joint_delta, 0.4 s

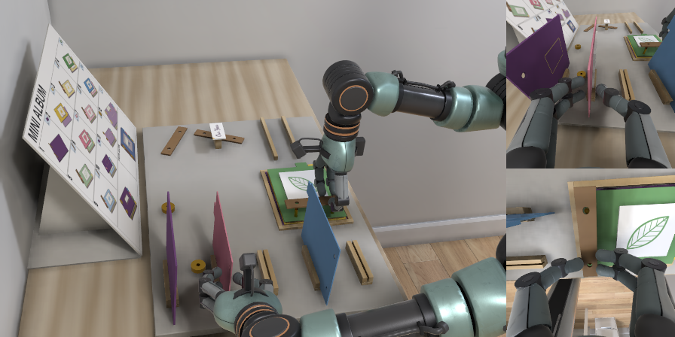R joints -13 -5 117 -5 -103 88, 347 -222 855, 2 0 -100, 0 -100 0, 16, tips 0 -18 130, 12 15 131, -12 15 130. L joints 28 -5 47 64 -76 -17, 566 -23 886, 9 -91 -41, -99 -5 -10, 15, tips 0 16 146, 12 -17 147, -12 -16 147. Torso joints 811. Base. Camera 669 601 1554, -17 -79 -59, -98 19 3

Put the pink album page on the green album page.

R498504481505520504486t500508496i500494497m500494497 L500500500500500500485t500492500i500509500m500509500 B500500500
